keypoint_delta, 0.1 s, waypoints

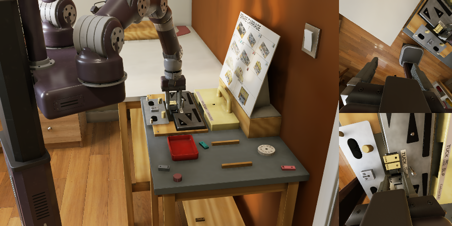R 8 643 1362, 0 100 0, 99 0 13, 35. L -233 408 1528, 0 100 0, 52 0 -85, 94. Base. Camera 688, -1 45 90, 100 1 0

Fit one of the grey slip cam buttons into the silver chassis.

R501506500508500501490500500 L500500500500501501500500501 B499500500
